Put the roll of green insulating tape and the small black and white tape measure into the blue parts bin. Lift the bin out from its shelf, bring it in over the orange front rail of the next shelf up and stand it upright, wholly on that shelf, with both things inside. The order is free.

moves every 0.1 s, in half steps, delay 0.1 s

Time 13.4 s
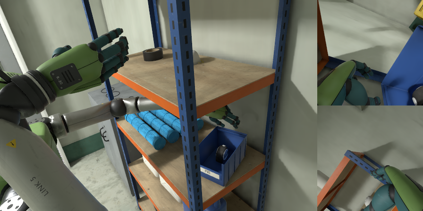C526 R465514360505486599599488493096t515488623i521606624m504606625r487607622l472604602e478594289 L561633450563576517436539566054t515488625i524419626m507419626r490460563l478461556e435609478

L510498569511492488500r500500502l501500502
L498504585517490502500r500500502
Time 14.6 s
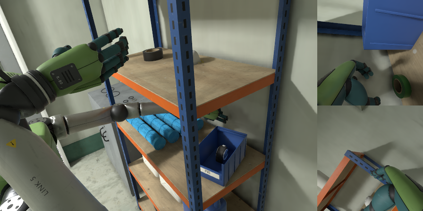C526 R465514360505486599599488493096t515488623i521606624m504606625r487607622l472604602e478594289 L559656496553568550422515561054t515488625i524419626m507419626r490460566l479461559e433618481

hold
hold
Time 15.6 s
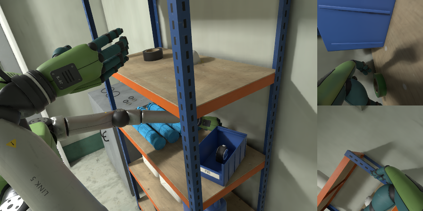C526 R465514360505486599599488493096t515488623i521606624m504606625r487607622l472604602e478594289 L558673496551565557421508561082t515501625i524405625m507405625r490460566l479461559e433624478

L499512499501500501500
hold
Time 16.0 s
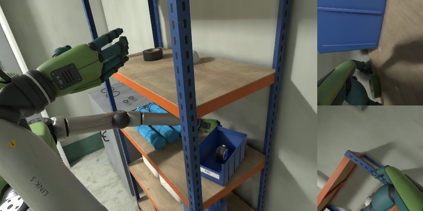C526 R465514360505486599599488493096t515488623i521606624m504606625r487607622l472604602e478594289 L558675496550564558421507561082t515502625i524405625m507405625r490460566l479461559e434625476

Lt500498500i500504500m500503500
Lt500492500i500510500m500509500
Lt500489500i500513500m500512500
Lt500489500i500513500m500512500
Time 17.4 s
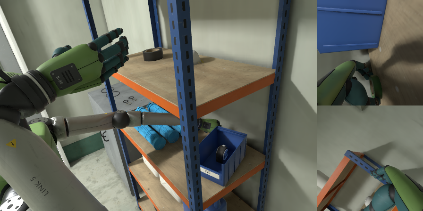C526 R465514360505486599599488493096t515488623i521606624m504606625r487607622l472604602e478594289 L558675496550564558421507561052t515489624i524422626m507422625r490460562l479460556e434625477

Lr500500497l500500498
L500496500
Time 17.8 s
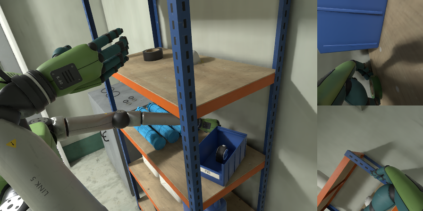C526 R465514360505486599599488493096t515488623i521606624m504606625r487607622l472604602e478594289 L558675496551564558421507561052t515489624i524422625m507423625r490460559l479460554e433625477

L493436507500510500500t501490500i500505500m500505499
L489420506500512500500i499505500r500499499l500499499
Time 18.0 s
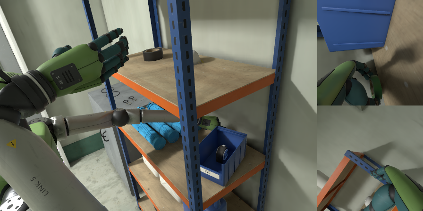C526 R465514360505486599599488493096t515488623i521606624m504606625r487607622l472604602e478594289 L557669496552564556423507563052t515489624i524422625m507423625r490459558l478459552e433623479

L483408495499516499500l500499499e472456551
L477404484500520497500r499499499
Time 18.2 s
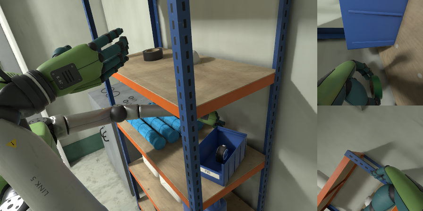C526 R465514360505486599599488493096t515488623i521606624m504606625r487607622l472604602e478594289 L556660497555564554426507567052t515489625i524422626m507423625r490459557l478459552e430620483

L473406467504524496500r499499499
L472418447507526493500
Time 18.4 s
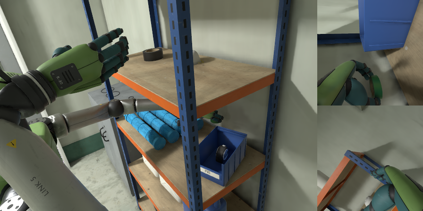C526 R465514360505486599599488493096t515488623i521606624m504606625r487607622l472604602e478594289 L554649494560563550432508573052t515489625i524422626m507423625r490458557l478458551e427615489

L472438428510524493500
L473458415511524491500
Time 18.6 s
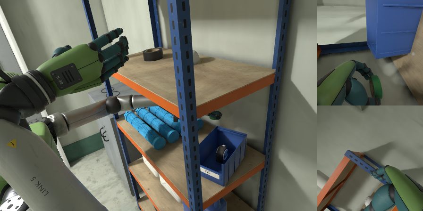C526 R465514360505486599599488493096t515488623i521606624m504606625r487607622l472604602e478594289 L551641488566559545439507579052t515489625i524422626m507423625r490458556l478458551e423612494

L476476402511522494500e489482512
L479488399513520498500
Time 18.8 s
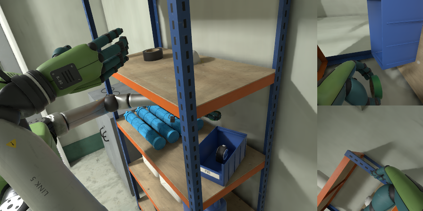C526 R465514360505486599599488493096t515488623i521606624m504606625r487607622l472604602e478594289 L548637478572555542447505584052t515489625i524422626m507423625r490458556l478458551e421610497

L480492395511518502500
L482494396509516505500
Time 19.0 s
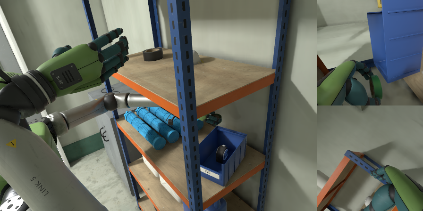C526 R465514360505486599599488493096t515488623i521606624m504606625r487607622l472604602e478594289 L546635467575553539453501588052t515489625i524422626m507423625r490458556l478458551e421608497

L483502395506516505500
L485512399504518504500
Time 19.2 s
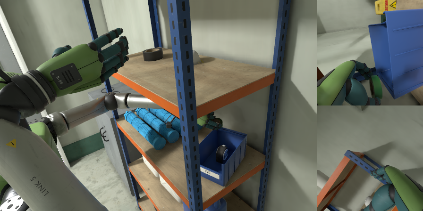C526 R465514360505486599599488493096t515488623i521606624m504606625r487607622l472604602e478594289 L545635455576553537458498591052t515489625i524422626m507423625r490458556l478458551e422607495

L489530406501518501500e519510477
L488540413497518500500e518516478
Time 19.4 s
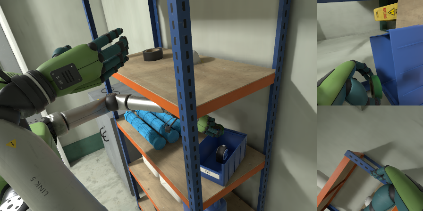C526 R465514360505486599599488493096t515488623i521606624m504606625r487607622l472604602e478594289 L543636444578554532464496593052t515489625i524422626m507423625r490458556l478458551e425607493

L479524423496514510500
L471500437497506521500
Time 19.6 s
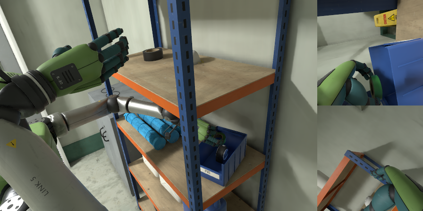C526 R465514360505486599599488493096t515488623i521606624m504606625r487607622l472604602e478594289 L542641434579555526470497595052t515489625i524422626m507423625r490458556l478458551e427609490

L473490461497498524500
L484496482498494520500
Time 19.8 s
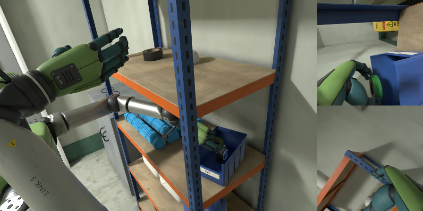C526 R465514360505486599599488493096t515488623i521606624m504606625r487607622l472604602e478594289 L538640428574562525472495596052t515489625i524422626m507423625r490458556l478458551e428607488

hold
L499500501499498504500
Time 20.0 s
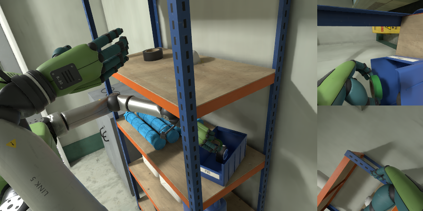C526 R465514360505486599599488493096t515488623i521606624m504606625r487607622l472604602e478594289 L537640427570566526470494595052t515489625i524422626m507423625r490458556l478458551e429605487

hold
hold
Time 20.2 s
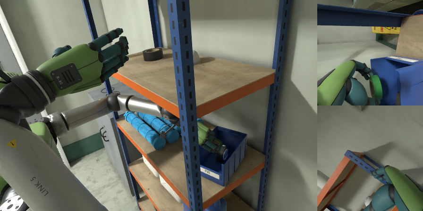C526 R465514360505486599599488493096t515488623i521606624m504606625r487607622l472604602e478594289 L537640427569567526469494595052t515489625i524422626m507423625r490458556l478458551e430605487

L500508500500496508500
L500516500499490516500
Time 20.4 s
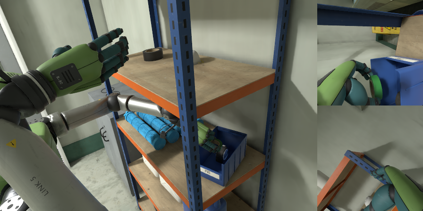C526 R465514360505486599599488493096t515488623i521606624m504606625r487607622l472604602e478594289 L537641428569568527469494595052t515489625i524422626m507423625r490458556l478458551e430605487

L503528500497482521500
L504540504497476524500
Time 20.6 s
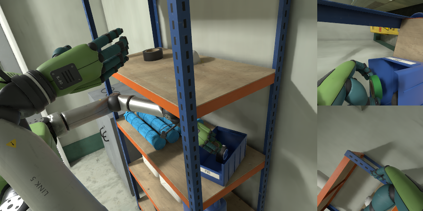C526 R465514360505486599599488493096t515488623i521606624m504606625r487607622l472604602e478594289 L537643428562573529465492593052t515489625i524422626m507423625r490458556l478458551e431605485

L509552505495474526500
L512558505494474524500
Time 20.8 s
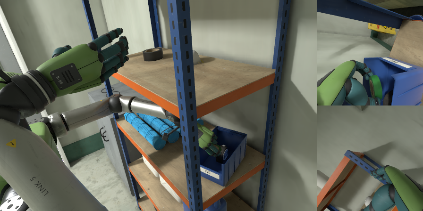C526 R465514360505486599599488493096t515488623i521606624m504606625r487607622l472604602e478594289 L537648428552578534457490590052t515489625i524422626m507423625r490458556l478458551e433605482

L509568505494474524500
L509570505495474523500e520518461
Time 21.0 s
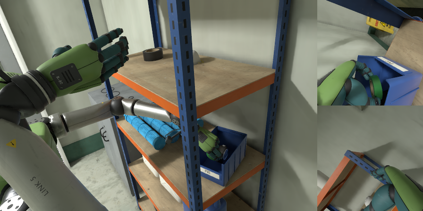C526 R465514360505486599599488493096t515488623i521606624m504606625r487607622l472604602e478594289 L538655429541584536450488586052t515489625i524422626m507423625r490458556l478458551e435607478

L507564504496478519500
L504548501496482513500
